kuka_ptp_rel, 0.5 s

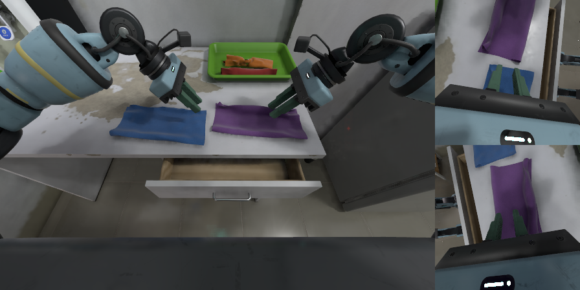R joints 128 52 -89 103 -67 64 -40, 542 -156 197, 3 57 -82, 100 -6 0, 24. L joints 114 33 -70 93 -79 76 -36, 563 59 197, -3 -57 -82, -100 5 0, 24. Torso joints 243. Base. Head 0 57. Camera 231 0 500, 54 0 -84, 0 -100 0

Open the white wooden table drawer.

R: PTP_REL {A1 0.14, A2 0.07, A3 0.00, A4 0.36, A5 -0.13, A6 -0.04, A7 0.32}
L: PTP_REL {A1 0.00, A2 0.25, A3 0.07, A4 0.42, A5 0.01, A6 -0.05, A7 0.16}
SET_base({forward -14.6, left 19.2, turn_left -0.08})
